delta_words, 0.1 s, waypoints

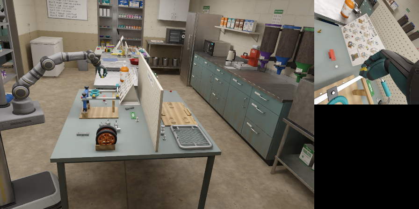R -419 542 1834, 0 100 0, 72 0 69, 8, tips 13 28 104, 18 48 105, 3 49 105. Base. Camera 831, 3 38 92, 100 -8 0

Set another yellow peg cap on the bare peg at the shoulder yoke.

R right 8 up 1 away 6 cw 9 close 8t501510497i499492497m500496498 B500500500
